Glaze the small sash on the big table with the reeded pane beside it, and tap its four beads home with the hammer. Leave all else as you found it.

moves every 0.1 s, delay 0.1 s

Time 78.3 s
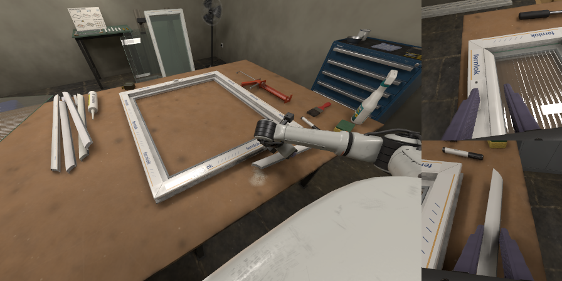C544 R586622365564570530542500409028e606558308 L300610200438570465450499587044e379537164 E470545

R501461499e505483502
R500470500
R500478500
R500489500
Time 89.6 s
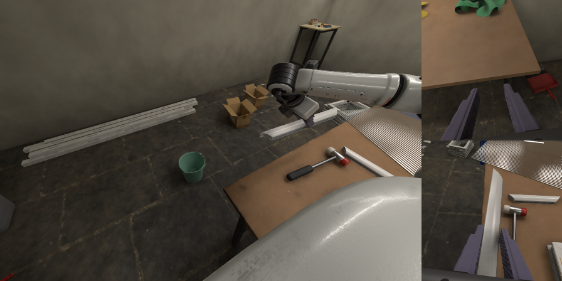C544 R586586365564571529541500409028e609533311 L300611200438570465450499587044e379538164 E470545

B561500501
B557500501
B551500500
B541500500
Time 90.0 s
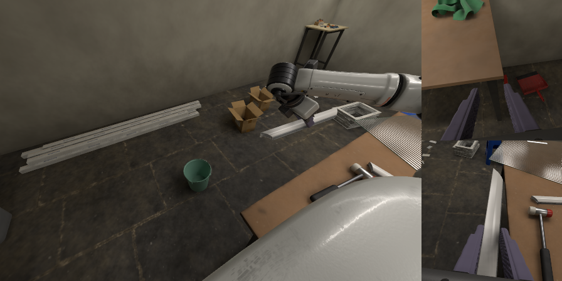C544 R586586365565571529541500409028e608533313 L300611200438570465450499587044e378538166 E470545

B529500500
B515500500
B503500498
B495500491
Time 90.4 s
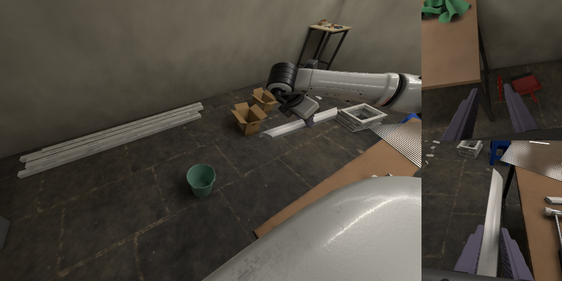C544 R586586365565570529541500409028e609533311 L300611200438570465450500587044e379538164 E470545

B491500480
R501500500 L500500501 B489500469
L500500502 B486501459
R501500499 B483501450
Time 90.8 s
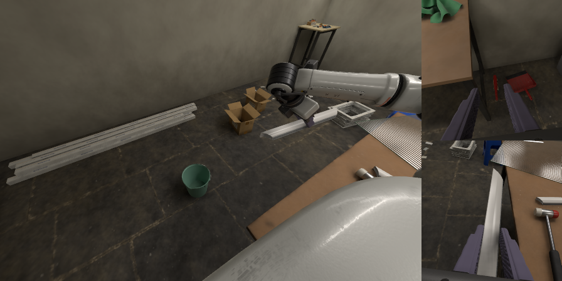C544 R586586365565571529541500409028e609533311 L300611201438570465450499587044e379538164 E470545

B480501442
L500499500 B478501436
R501500500 B476502430
L500500501 B474502426
